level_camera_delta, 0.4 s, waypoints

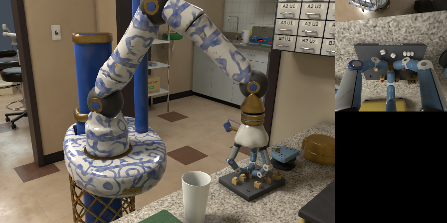R 235 437 750, 4 100 -6, 100 -4 8, 15, tips 0 -16 132, 12 7 133, -15 8 133. Base. Camera 463, 0 32 95, 100 -1 0

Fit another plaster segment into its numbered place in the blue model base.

R500497499500500500485t500502499i498499499m504498498
